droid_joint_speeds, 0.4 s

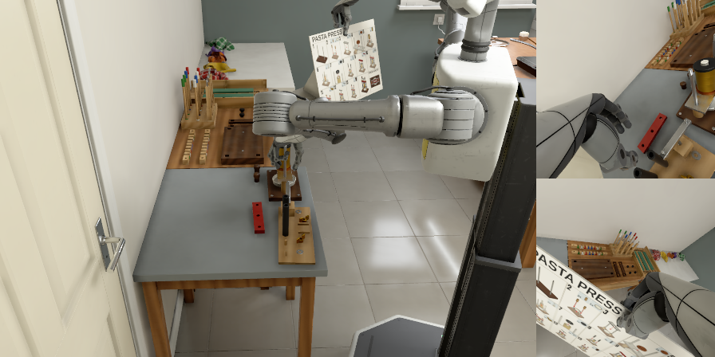R joints 23 111 -13 102 98 -77 39, 502 -625 561, -21 10 -97, 88 -41 -23, 0, tips 17 44 134, 26 56 136, 7 56 135, -11 46 60. L joints 85 30 -102 121 39 -83 123, 547 -41 259, 0 1 -100, -100 -3 0, 40, tips 14 -23 134, 26 -79 135, 7 -79 136, -11 -44 71. Torso joints 853. Base. Camera 146 1249 1007, 29 -81 -51, -94 -34 0

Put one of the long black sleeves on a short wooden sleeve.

[0.00, -0.01, 0.01, -0.01, -0.01, -0.02, 0.00, 1.00, 0.000, 0.000, 0.000, 0.000, 0.000, 0.000, 0.000, 0.000, 0.000, 0.000, 0.000, 0.000, -0.26, -0.16, -0.20, -0.32, -0.31, 0.15, 0.06, 0.65, -0.001, -0.002, -0.001, 0.000, 0.004, 0.000, 0.000, 0.004, 0.000, 0.000, 0.000, 0.000, -0.002, 0.000, 0.000, 0.000]
